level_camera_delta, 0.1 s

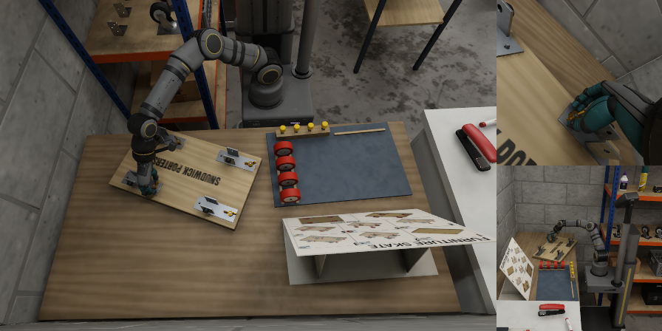R -349 842 348, 0 100 2, -29 2 -96, 20, tips 10 23 104, 20 54 105, 5 56 106. Base. Camera 890, -5 90 44, 100 5 0

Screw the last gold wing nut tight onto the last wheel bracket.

R499500499499556501485t505504500i500501500m499498500 B500500500
